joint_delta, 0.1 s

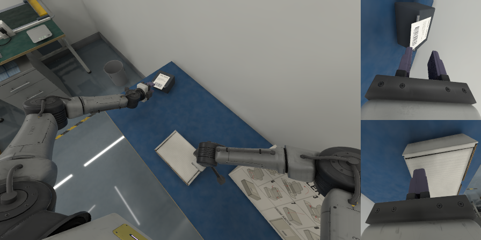R joints 82 10 -124 110 67 -61 34, 358 -3 139, 3 -1 -100, -96 27 -3, 0. L joints 41 58 -76 81 -23 -25 14, 604 447 129, 89 3 -46, 46 1 89, 34. Torso joints 493. Base. Camera 214 30 820, 37 21 -90, 48 -88 0

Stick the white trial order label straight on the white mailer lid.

R500499501499501500499501 L403428635400267544636500 B500500500
